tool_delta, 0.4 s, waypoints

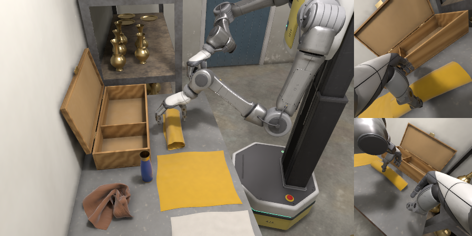R 89 609 1074, -2 98 -19, -94 -9 -33, 7, tips 16 34 134, 16 68 135, 7 47 80, -11 44 71. L -27 675 865, -8 100 -1, 99 8 11, 87, tips 10 1 133, 25 -102 135, 7 -103 135, -11 -104 131. Base. Camera 742, 0 61 79, 100 0 0

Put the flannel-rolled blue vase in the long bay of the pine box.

R500500500500500500499t499500500i500500500m500500500r500500500 L499511540497500500499t500500500m500500499r500500500
